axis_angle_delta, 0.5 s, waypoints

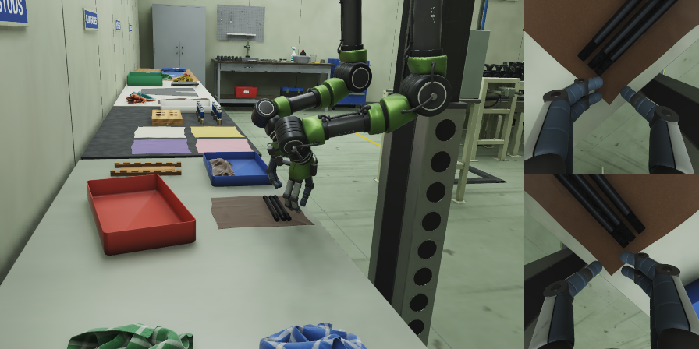R 282 -93 871, -2 14 -99, 75 -66 -11, 26, tips 0 -22 145, 12 21 146, -12 21 147. L 290 96 871, -2 -14 -99, -76 -64 11, 25, tips 0 22 146, 12 -21 146, -12 -21 146. Base. Camera 668 1257 1316, -22 -93 -29, -98 21 4

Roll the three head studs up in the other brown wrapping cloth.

right position: -1.8 0.0 -0.7; rotation: -0.23 -0.29 0.93 18.4; gripper: 2.6; thumb: 0.0 0.0 0.0; index: 0.0 0.1 0.0; middle: 0.0 0.1 0.0
left position: -1.7 0.1 -0.7; rotation: 0.24 -0.28 -0.93 18.2; gripper: 2.5; thumb: 0.0 0.1 0.0; index: 0.0 0.0 0.0; middle: 0.0 0.0 0.0
base: 0.0 0.0 0.0
